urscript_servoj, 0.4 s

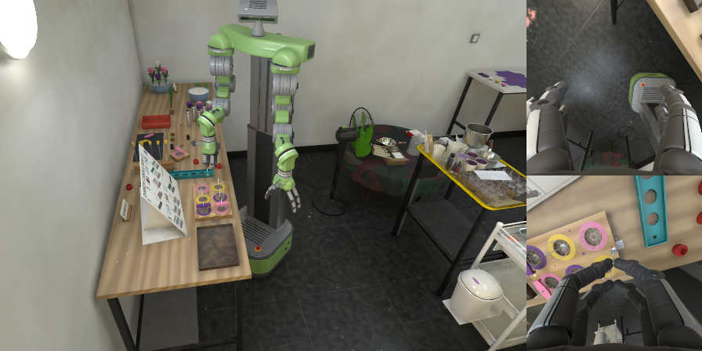R joints -30 -37 87 59 54 -140 -127, 383 -20 139, -1 0 -100, -86 -51 1, 0, tips 18 -8 147, 18 7 147, -18 6 147, -18 -8 147. L joints 36 -24 80 54 55 -142 109, 397 429 143, 0 0 -100, 0 -100 0, 126, tips 18 74 147, 18 -74 147, -18 -74 147, -18 74 147. Torso joints 807. Base. Camera 1407 1015 1122, -67 -46 -58, -59 81 4
servoj([-0.5242, -0.6465, 1.5136, 1.0296, 0.9481, -2.4432, -2.2091]) # right
rq_move(255) # right
set_thumb([0.018, -0.008, 0.147]) # right
set_index([0.018, 0.007, 0.147]) # right
set_middle([-0.018, 0.006, 0.147]) # right
set_ring([-0.018, -0.008, 0.147]) # right
servoj([0.6301, -0.4184, 1.3883, 0.9510, 0.9620, -2.4728, 1.9039]) # left
rq_move(0) # left
set_thumb([0.018, 0.074, 0.147]) # left
set_index([0.018, -0.074, 0.147]) # left
set_middle([-0.018, -0.074, 0.147]) # left
set_ring([-0.018, 0.074, 0.147]) # left
set_torso([0.807])
set_base([0.000, 0.000, 0.0000])

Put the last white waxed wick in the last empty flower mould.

servoj([-0.4850, -0.4353, 1.4145, 0.9034, 0.9151, -2.4044, -2.2637]) # right
set_thumb([0.018, -0.006, 0.146]) # right
set_index([0.018, 0.003, 0.146]) # right
set_middle([-0.018, 0.003, 0.146]) # right
set_ring([-0.018, -0.006, 0.146]) # right
servoj([0.6313, -0.4202, 1.3898, 0.9516, 0.9634, -2.4739, 1.9037]) # left
set_base([0.000, 0.000, 0.0001])
